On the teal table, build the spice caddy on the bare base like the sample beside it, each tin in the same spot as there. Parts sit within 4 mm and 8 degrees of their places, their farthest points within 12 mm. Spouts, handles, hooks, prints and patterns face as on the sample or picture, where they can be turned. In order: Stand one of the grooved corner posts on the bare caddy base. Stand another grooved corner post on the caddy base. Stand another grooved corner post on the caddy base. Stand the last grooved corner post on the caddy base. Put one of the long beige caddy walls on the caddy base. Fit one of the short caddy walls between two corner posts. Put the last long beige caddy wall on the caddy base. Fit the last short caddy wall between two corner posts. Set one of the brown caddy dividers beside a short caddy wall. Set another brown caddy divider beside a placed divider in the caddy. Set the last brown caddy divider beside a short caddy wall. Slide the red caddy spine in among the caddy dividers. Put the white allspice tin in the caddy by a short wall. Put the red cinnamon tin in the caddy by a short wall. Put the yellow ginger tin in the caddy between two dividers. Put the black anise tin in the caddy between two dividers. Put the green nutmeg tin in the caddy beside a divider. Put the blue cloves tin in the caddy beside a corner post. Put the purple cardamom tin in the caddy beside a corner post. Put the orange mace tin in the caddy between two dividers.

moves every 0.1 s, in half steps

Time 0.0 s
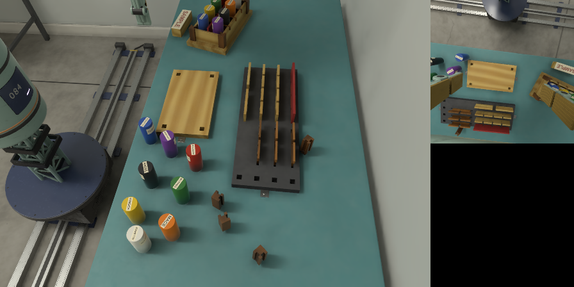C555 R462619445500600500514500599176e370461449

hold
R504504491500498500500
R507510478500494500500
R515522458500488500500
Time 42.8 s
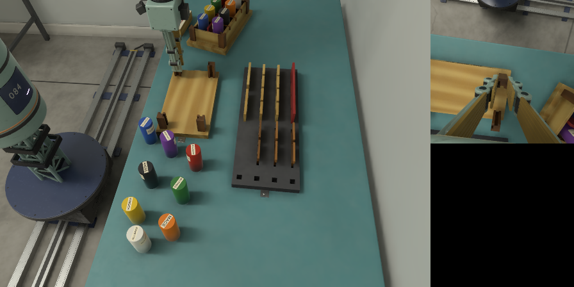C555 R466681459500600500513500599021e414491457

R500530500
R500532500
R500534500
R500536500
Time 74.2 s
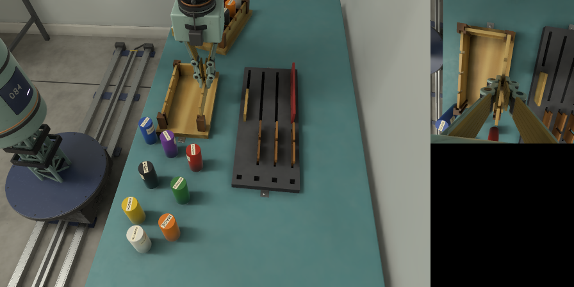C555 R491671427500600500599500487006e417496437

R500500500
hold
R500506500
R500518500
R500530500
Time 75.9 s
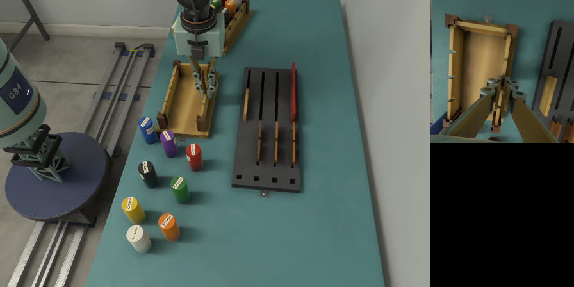C555 R491683427500600500599500487006e423502436

hold
R498504500
hold
hold
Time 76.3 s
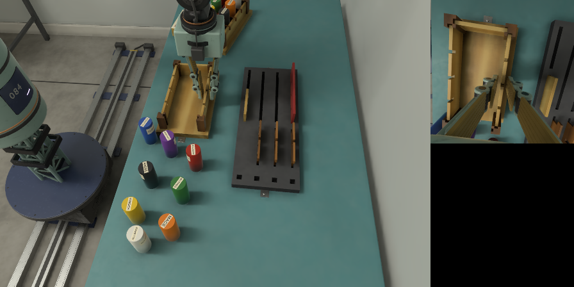C555 R491683427500600500599500487023e423503436

hold
hold
hold
R500488500
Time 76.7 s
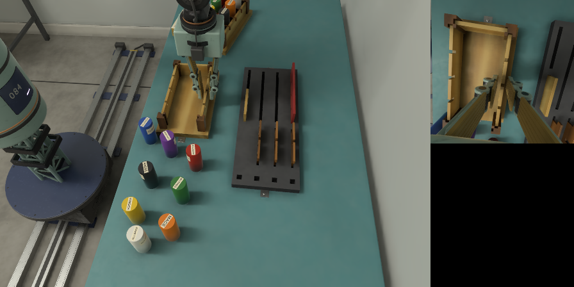C555 R491683427500600500599500487023e423502436

R500474500
R500456500
R504448499
R513454495
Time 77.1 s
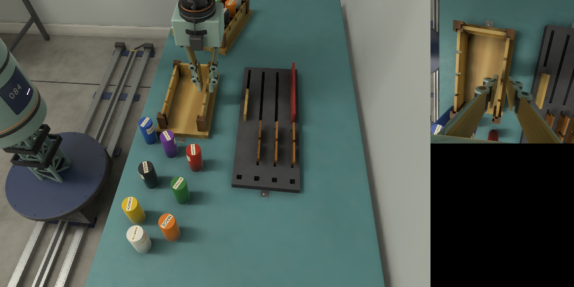C555 R491674427500600500599500487023e419498437

R529470491500500500505
R556494483
R575510477
R588518471
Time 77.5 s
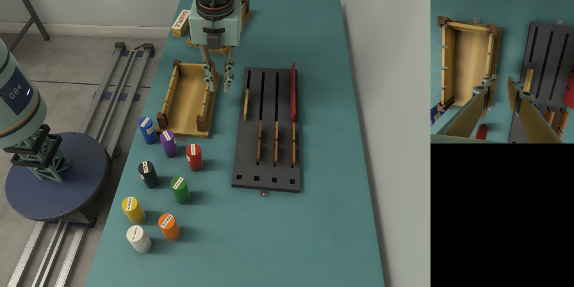C555 R504672423499600500599501487027e422501435

R588520471
R576520474
R561518480
R542510488499500496500
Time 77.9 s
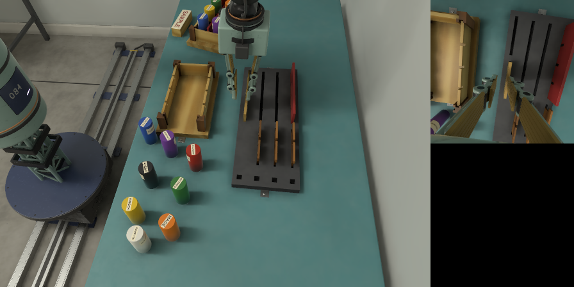C555 R519676418498600500599502487027e431514432

R527506494
R512504497
hold
hold
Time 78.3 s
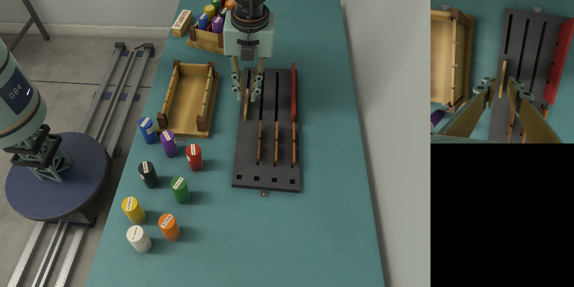C555 R521676418499600500599501487027e433516431

hold
R500510500
R500522500
R500536500
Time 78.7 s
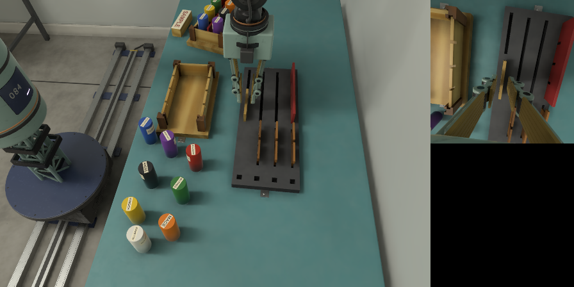C555 R521680418500600500599500487027e433517431

R500542500
R500534500
R500522500
R500508500
